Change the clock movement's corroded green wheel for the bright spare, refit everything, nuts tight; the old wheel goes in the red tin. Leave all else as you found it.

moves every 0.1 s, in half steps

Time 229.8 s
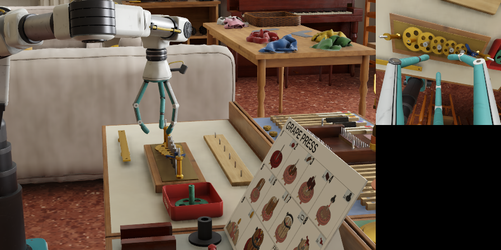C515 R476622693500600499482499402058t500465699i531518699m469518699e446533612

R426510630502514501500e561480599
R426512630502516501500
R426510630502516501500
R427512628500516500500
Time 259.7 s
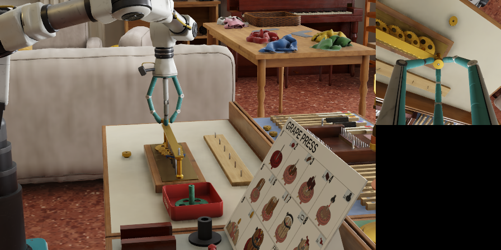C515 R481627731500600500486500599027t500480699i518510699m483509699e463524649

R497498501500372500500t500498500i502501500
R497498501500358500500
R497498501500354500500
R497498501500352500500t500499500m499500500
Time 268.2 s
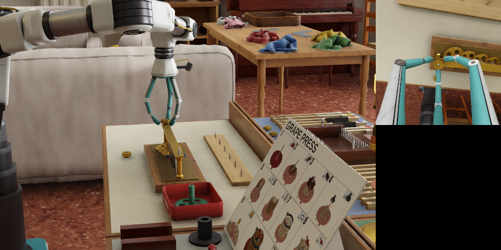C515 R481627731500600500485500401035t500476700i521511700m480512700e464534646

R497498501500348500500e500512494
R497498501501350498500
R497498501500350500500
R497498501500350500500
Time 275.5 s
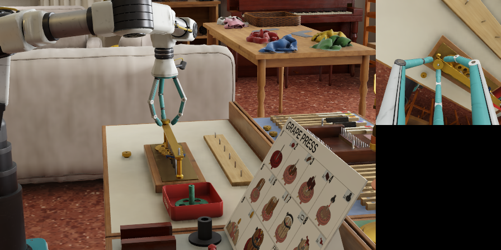C515 R481627731500600500535500406034t500477699i520511699m480512700e464535646

R497498501500350500500
R497498501500348500500e500512494
R497498501500348500500
R497496501500348500500
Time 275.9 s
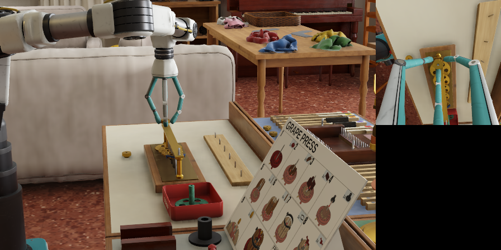C515 R481627731500600500592500461034t500477699i520511699m480512700e464537646

R497496501500350500500e501510498
R497498501500350500500
R497498501500350500500
R497498501500348500500e500510496
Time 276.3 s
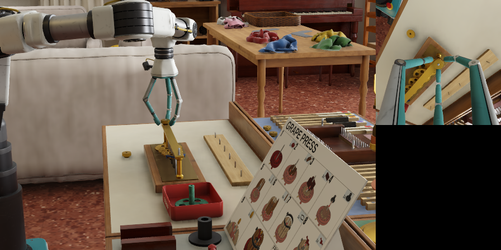C515 R481627731500600500592500540034t500477699i520511699m480512700e465538645

R499498502500356500500t500502500i498499500m502498500
R499498502500390500500t500504500i496498500m504497500
R497498501500434500500t500504500m504498500
R497498501t500504500i496498500m505498500
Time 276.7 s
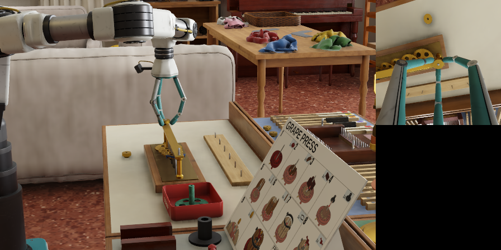C515 R481627731500600500556500583026t500480699i517510699m484509699e465539645

R497498501500500500500t500499500i496498500m504498500
R497498501500546500500i501500500m501500500
R497498501500592500500t500505499i496497498m505497498e499494497
R497498501500626500500t500510498i489494497m510494496
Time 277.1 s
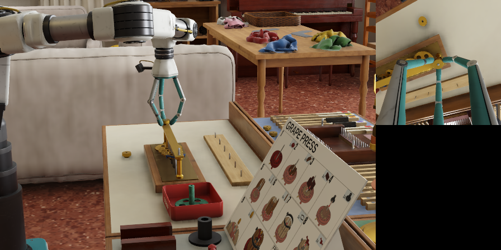C515 R481627731500600500575500566023t500481699i516509699m486510699e465539645

R497498501500644500500t500508498i490495497
R497498501500650500500m508492497
R497498501500652500500e499490502
R497496501500652500500
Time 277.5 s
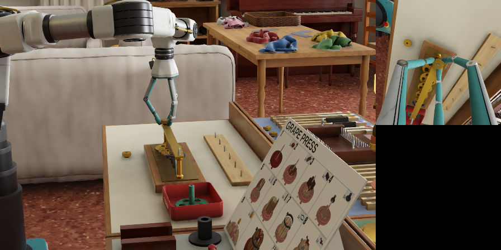C515 R481627731500600500600500492022t500482699i515509699m487509699e464538645

R497496503498652499500
R497498503500654500500
R497498503500654500500
R497498503501654498500e498488499
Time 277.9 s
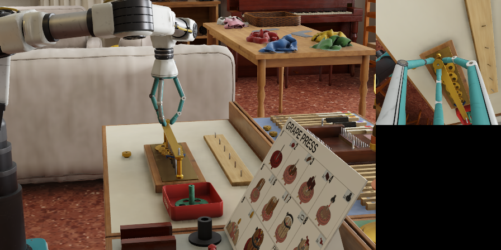C515 R481627731500600500562500421022t500482699i515509699m486510699e464536645

R499498504500654500500t500508498i491494497m510491496
R499496504498654499500t500509497i489493496m512490495
R499498502500654500500t500510497i488492496m513489495
R499498502500652500500m513489494e499488504
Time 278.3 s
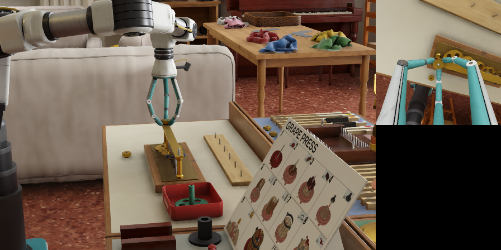C515 R481627731500600500484500401022t500483699i515509699m486510699e464534646

R499496502500652500500t500509497
R499496502500652500500
R499498502498654499500
R499498502498654499500
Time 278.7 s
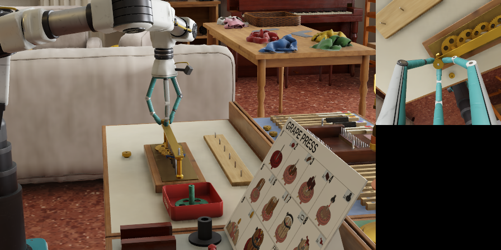C515 R481627731499600500417500444021t500483699i515509699m487510699e464532646

R499498502498654499500e499486504
R500496500500654500500
R500496500501654498500
R500498500500654500500
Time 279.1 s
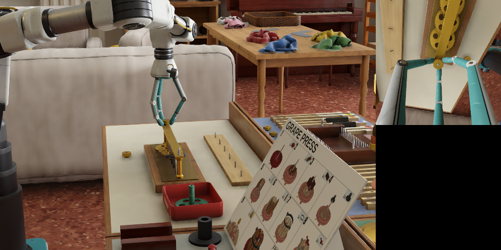C515 R481627731500600500403500524021t500483699i515509699m487510699e464530647

R500498500498652499500e498484506
R500498500498652499500
R500496500498652499500i487493495m511488495
R500496500500654500500
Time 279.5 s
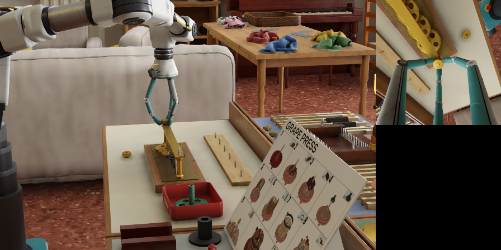C515 R481627731500600500451500587021t500482699i515509699m487510699e463527648

R498496499500646500500e497484503
R498496499500608500500
R498498499500564500500
hold
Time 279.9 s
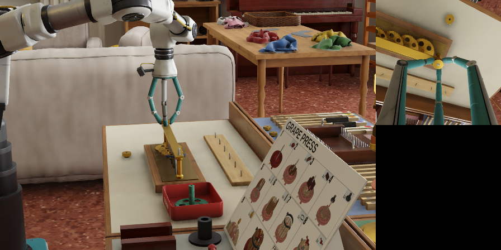C515 R481627731500600500505500600021t500482699i515509699m487509699e463525649

hold
hold
hold
R497496501500496500500t500507498i490495497m508491497
R497496501500494500500t500502499i497498499m503497499
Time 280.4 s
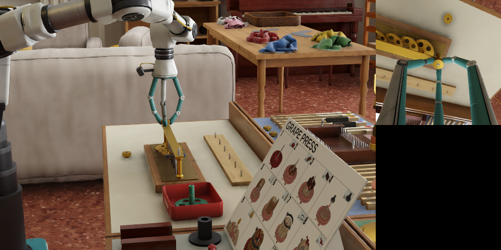C515 R481627731500600500507500600022t500482699i515509699m487509699e463525649

R498496499500490500500t500499500i501500500m499500500
R498498499500480500500t500499500i501500500m499501500
R497498501501444498500t500498500i501501500m499501500
R497498501501406498500t500498500i502501500m498501500
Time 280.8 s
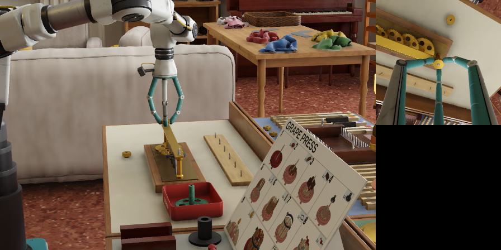C515 R481627731500600500495500600026t500480699i517511699m485511700e463525648

R497498501500374500500t500498500i502500500e503516497
R497498501498360499500
R497498501498352499500t500499500i501500500m497501500
R497496503501350498500
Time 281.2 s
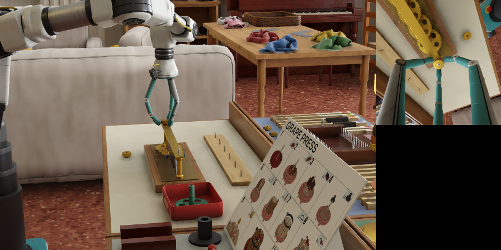C515 R481627731500600500432500573030t500478699i519511699m483512700e463528648

R497498501500350500500i501501500
R497498501500350500500t500499501m499500500e502518494
R497498501500350500500
R497496501500350500500
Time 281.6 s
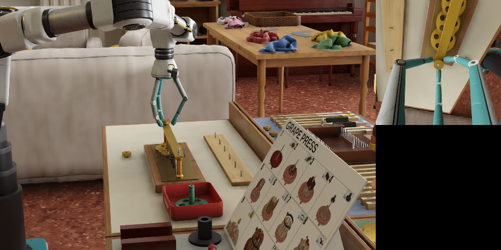C515 R481627731500600500400500501033t500477700i520512700m481512700e464530647

R497498501500350500500m499500500
R497498501500350500500e502518494
R497498501501350498500
R497498501500350500500e500510494
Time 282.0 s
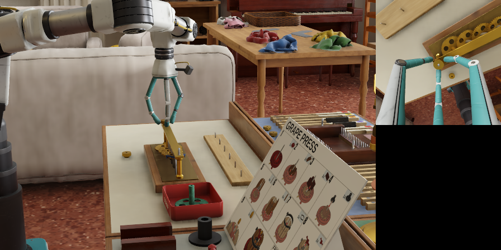C515 R481627731500600500430500428034t500477700i520512700m480512700e464533646

R497498501500350500500
R497498501500350500500
R497498501500350500500
R497498501500350500500e500512494
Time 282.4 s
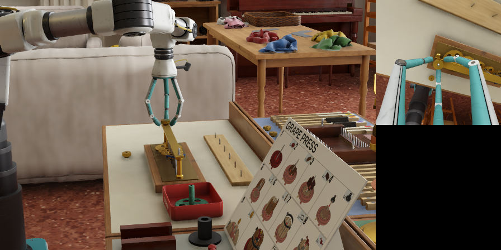C515 R481627731500600500504500400034t500477700i520512699m480512700e464535646

R497496501500350500500
R497498501500350500500
R497498501500350500500
R497498501500350500500e500512494
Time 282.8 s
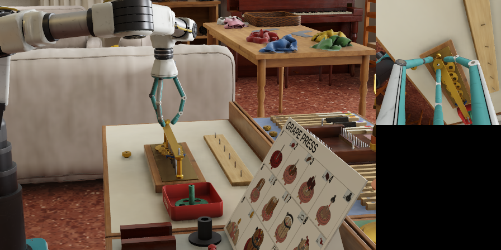C515 R481627731500600500575500433034t500477700i520512699m480512700e464537646

R497498501500350500500
R497498501500350500500
R497498501500350500500e500510496
R497498501500348500500
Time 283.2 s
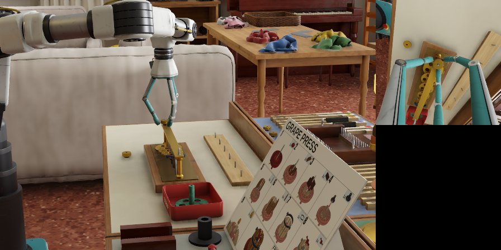C515 R481627731500600500600500508034t500477700i520512699m480512700e465538645

R499498502500348500500
R499498502500356500500t500504500i498498500m502498500
R499498502500392500500t500506500i496497500m504497500
R497498501500434500500t500506500i496497500m504497500e500502496
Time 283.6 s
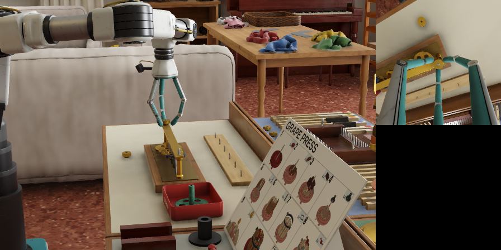C515 R481627731500600500566500575028t500481700i518510699m482510700e465540645

R497496501500472500500t500501500i496498500m505498500
R497496501500500500500i500500499m505498500
R499498502500544500500t500504499i498499499m502499499
R497498501500586500500t500509497i492495497m506496497
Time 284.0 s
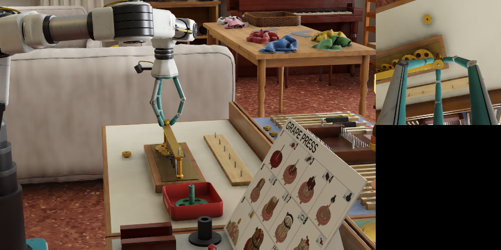C515 R481627731500600500562500579025t500481700i517510699m485509700e465539645

R497498501500618500500t500511496i488494496m509494496e499492502
R497498501500634500500t500510497i488495497
R497496501498640499500t500509498m508493497
R497496501498642499500m507492497
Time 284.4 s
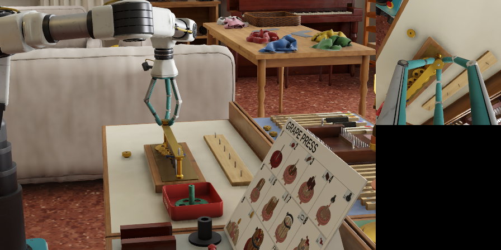C515 R481627731500600500597500524022t500483699i516509699m486509699e464538645

R499498502500642500500
R499498502500642500500e499494497
R497498501500644500500
R497498501500644500500
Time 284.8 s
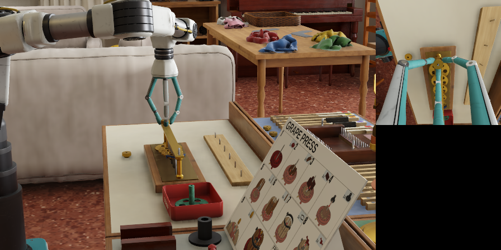C515 R481627731500600500587500450022t500482700i515509699m485509699e464537645

R497498501500644500500
R497498501500642500500e499492502
R497498501500642500500
R497498501498642499500
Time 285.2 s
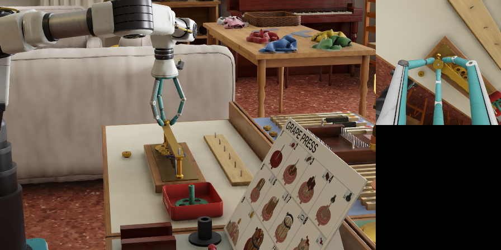C515 R481627731500600500527500404022t500483700i515509699m485509699e464535646

R497498501498644499500
R497498501500644500500e499488504
R497498501500644500500i489497496m509492496
R498498499500636500500i485501496m510490496
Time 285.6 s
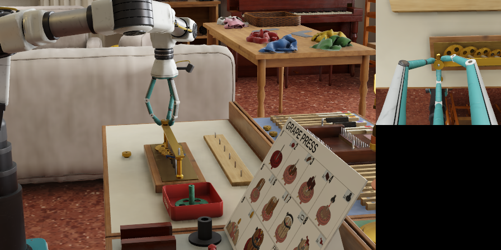C515 R481627731500600500453500412022t500484700i518503699m485510699e464533646

R496496499500600500500t500508497i482505496m512488495
R496496499500560500500t500509497i480508496m512486495
R494496500m512485494
Rm512485494
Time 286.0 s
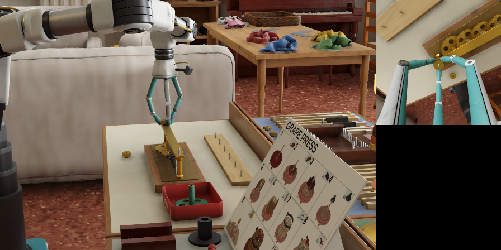C515 R482627731500600500420500440021t500485699i515504699m484511700e464532646

Rm512484494
hold
Rt500507498i489500497m510489496
Rt500502499i496501499m503496499
Rt500499500i500501500m499500500
Rt500499500i501501500m499501500
Rt500499500i501502500m498501500
